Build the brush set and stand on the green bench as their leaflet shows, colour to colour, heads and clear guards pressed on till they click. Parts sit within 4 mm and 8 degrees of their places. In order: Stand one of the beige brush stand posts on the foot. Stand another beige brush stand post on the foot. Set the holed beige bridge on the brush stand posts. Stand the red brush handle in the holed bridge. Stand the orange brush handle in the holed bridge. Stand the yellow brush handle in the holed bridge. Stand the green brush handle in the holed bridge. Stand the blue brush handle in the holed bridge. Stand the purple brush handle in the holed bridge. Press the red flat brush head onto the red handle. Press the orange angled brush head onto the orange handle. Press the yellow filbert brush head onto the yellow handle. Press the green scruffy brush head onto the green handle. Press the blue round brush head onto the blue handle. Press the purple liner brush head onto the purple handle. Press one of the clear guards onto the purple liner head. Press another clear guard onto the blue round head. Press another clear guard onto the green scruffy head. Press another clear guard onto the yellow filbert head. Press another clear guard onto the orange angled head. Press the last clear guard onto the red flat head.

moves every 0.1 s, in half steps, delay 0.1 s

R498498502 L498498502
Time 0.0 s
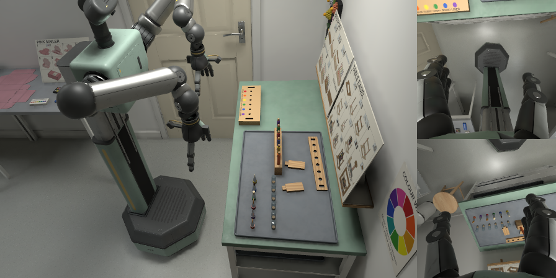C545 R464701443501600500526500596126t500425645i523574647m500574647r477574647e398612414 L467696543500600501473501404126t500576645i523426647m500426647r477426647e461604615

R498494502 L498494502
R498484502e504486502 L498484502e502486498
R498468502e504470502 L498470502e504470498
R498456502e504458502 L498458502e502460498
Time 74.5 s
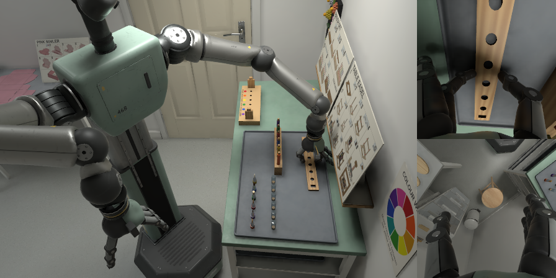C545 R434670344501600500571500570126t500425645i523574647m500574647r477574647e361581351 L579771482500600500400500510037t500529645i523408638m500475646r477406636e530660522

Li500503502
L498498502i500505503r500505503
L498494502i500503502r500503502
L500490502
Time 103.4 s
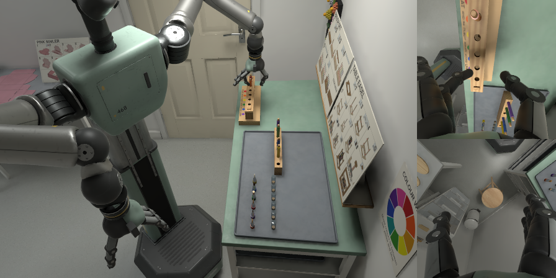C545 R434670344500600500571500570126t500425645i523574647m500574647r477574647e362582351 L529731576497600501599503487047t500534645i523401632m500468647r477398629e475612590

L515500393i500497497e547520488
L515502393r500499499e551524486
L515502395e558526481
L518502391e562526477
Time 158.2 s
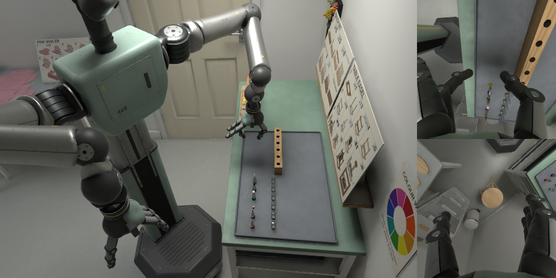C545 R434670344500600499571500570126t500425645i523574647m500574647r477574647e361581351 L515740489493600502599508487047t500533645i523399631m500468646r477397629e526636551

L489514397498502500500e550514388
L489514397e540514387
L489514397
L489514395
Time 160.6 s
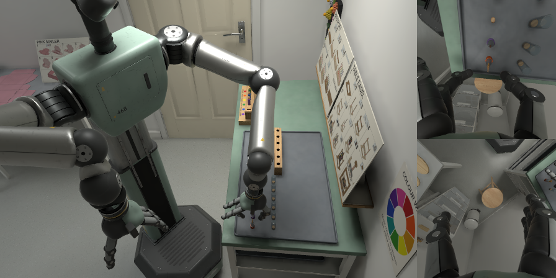C545 R433670343501600500571500570126t500425645i523574647m500574647r477574647e361581351 L508755407493600501599507486047t500533645i523399631m500468646r477397629e526650470

L502512504t500496500i500498498m500503500
L502528504t500495500m500505500
L502544504t500495500
L502550502t500495500m500505500
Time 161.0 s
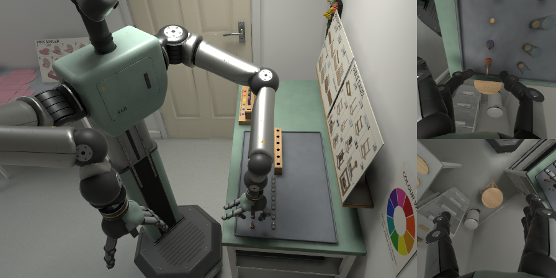C545 R433670343501600500571500570126t500425645i523574647m500574647r477574647e361581351 L508759407492600501599508486041t500530645i523400631m500471646r477397629e525653470

L500544502500498500500t500495500m500505500
L498532502t500495500m500505500
L498516504t500495500m500505500
Lt500495500m500505500
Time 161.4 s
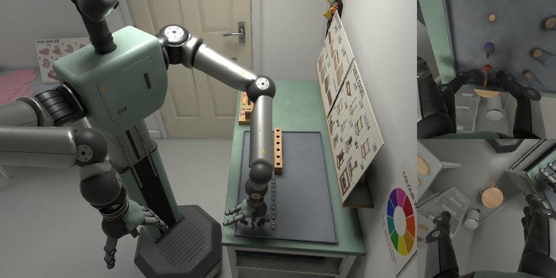C545 R434670343501600500571500570126t500425645i523574647m500574647r477574647e361581351 L508768407492600502599508487030t500525645i523400631m500477646r477397629e522657468

L500498502t500495500m500505500
Lt500495500m500505500
Lt500495500m500505500
Lt500495500m500505500
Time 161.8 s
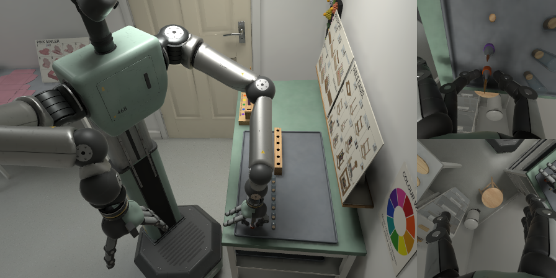C545 R433670343501600500571500570126t500425645i523574647m500574647r477574647e361581351 L508769407492600501599508487019t500520645i523400631m500483646r477397629e522657468

Lt500495500m500505500
Lt500495500m500505500
Lt500499500m500501500
Lt500492497i500499499m500512495r500501501
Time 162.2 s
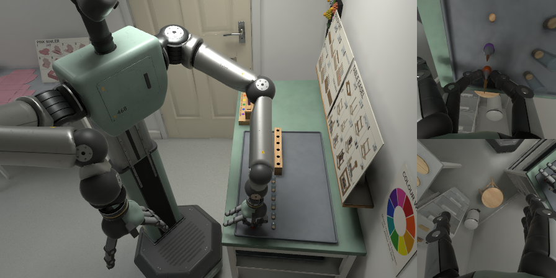C545 R433670343501600500571500570126t500425645i523574647m500574647r477574647e361581351 L508768407492600501599508487011t500515645i523400631m500487647r477397629e522657468

Lt500484492i500502501m500524487r500504504
Lt500479489i500505504m500531481r500507506
Li500506505m500530482r500507506
Lt500480490i500504503m500530483r500507505
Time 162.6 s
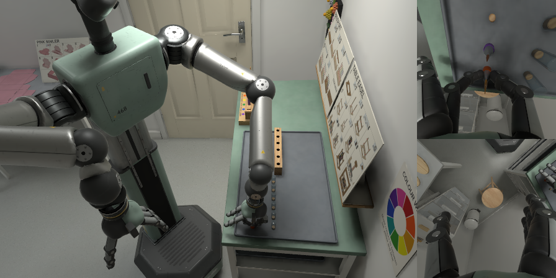C545 R433670343501600500571500570126t500425645i523574647m500574647r477574647e361581351 L508768407492600501599508487007t500514644i523407637m500489646r477403634e522657468

L500496502i500503502r500507505
L500480504i500503502r500506504
L499460506i500503502r500507504
L501434514e523460518
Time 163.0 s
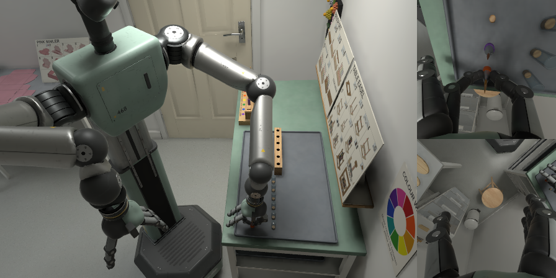C545 R433670343501600500571500570126t500425645i523574647m500574647r477574647e361581351 L508764407493600501599508486007t500514644i523411640m500489646r477411640e524655470

L501414530i500502501r500505503e531448533
L503420560r500506503
L504440587i500502501
L507464605i500503502
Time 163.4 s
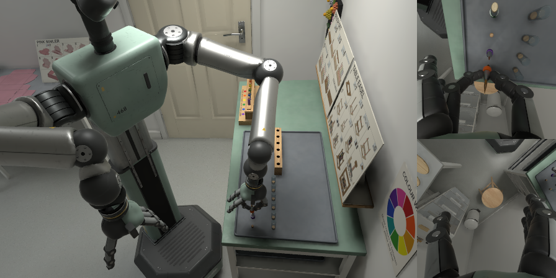C545 R433671343501600500571500570126t500425645i523574647m500574647r477574647e361581351 L509748419493600501599507487007t500514644i523413641m500489646r477418644e532645483

L507480609i500504502r500503501
L508484613
L506484611
L506484611i500502501r500501501
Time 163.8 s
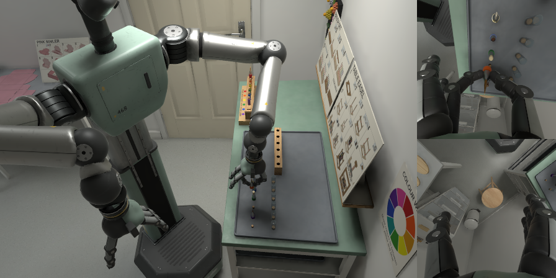C545 R434670343501600500571500570126t500425645i523574647m500574647r477574647e361581351 L511744443493600501599507487007t500514644i523417643m500489646r477421645e536642506

L506484611e497478604
L507484609e489478603
L505484607e481478603
L506484613e470478612
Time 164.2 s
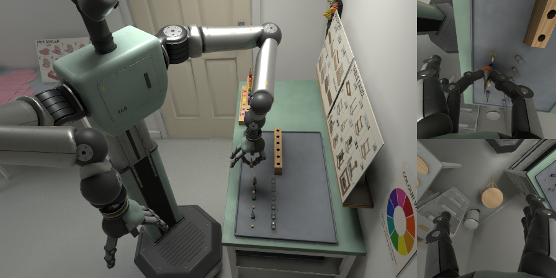C545 R434670343501600500571500570126t500425645i523574647m500574647r477574647e361581351 L513741467493600501599508487007t500514644i523419644m500489646r477422645e534637531

L507484609
L505486609
L504486611
L506484611
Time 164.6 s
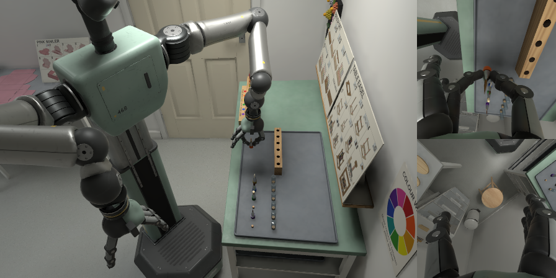C545 R434670344501600500571500570126t500425645i523574647m500574647r477574647e361581351 L515738491492600501599508486007t500514644i523419644m500489646r477422645e523633556

L506482611
L505484609
L505484609
L506484611
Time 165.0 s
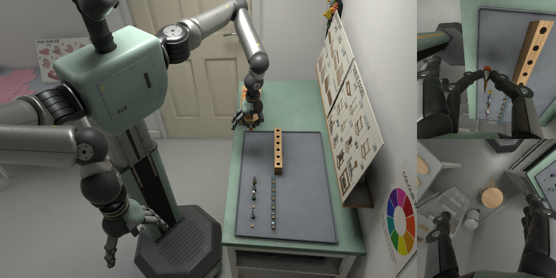C545 R434670344501600500571500570126t500425645i523574647m500574647r477574647e361582351 L517734516492600501599508486007t500514644i523419644m500489646r477422645e503628577

L507484609e411484556
L505484607e411486548
L505484609e416482539
L505484609e425482528
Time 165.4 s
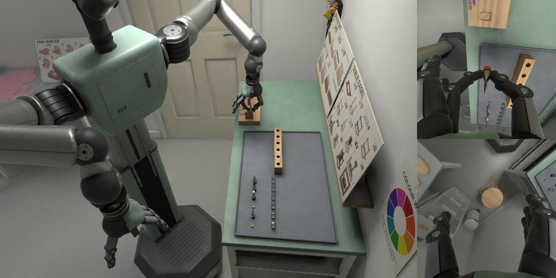C545 R434670344501600500571500570126t500425645i523574647m500574647r477574647e362581351 L519731540492600500599508486007t500514644i523419644m500489646r477422645e483624589

L505484609e432480522
L505484609e442482515
L506484611e451478512
L505490609e463486507
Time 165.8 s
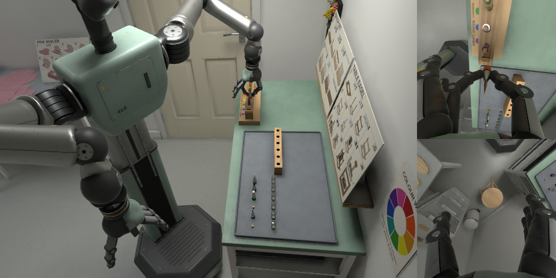C545 R434670344501600500571500570126t500425645i523574647m500574647r477574647e362581351 L521728564492600500599508486007t500514644i523419644m500489646r477422645e470620593

L504494611e474488504
L504496611e482492502
L505496609
L505500607502500498500
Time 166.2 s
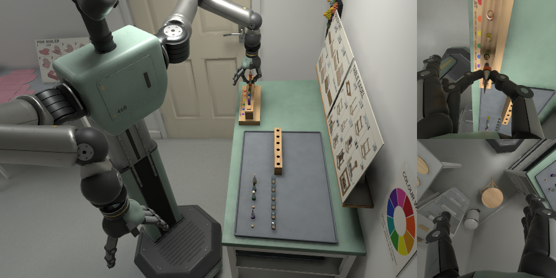C545 R434670344501600500571500570126t500425645i523574647m500574647r477574647e362581351 L523727588492600500599508487007t500514644i523419644m500489646r477422645e465617593

L503502601
L502508574
L500514544
L498510520
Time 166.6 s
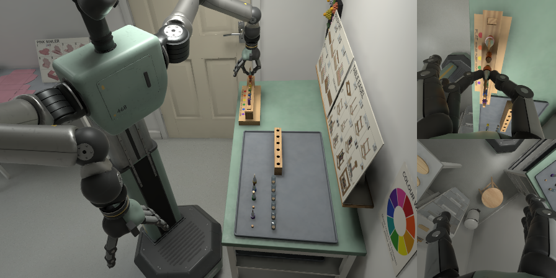C545 R434670344501600500571500570126t500425645i523574647m500574647r477574647e362581351 L524730605492600501599508486007t500514644i523419644m500489646r477422645e468617593

hold
hold
hold
hold
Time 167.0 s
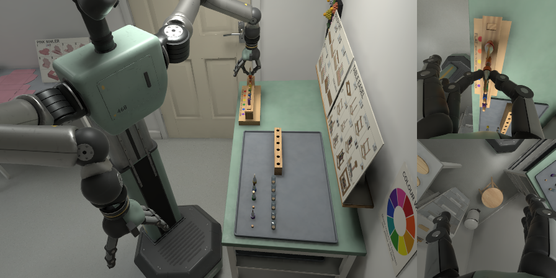C545 R434670344501600500571500570126t500425645i523574647m500574647r477574647e362581351 L524730606493600501599507486007t500514644i523419644m500489646r477422645e468617593

hold
L496498500
L496498498
hold
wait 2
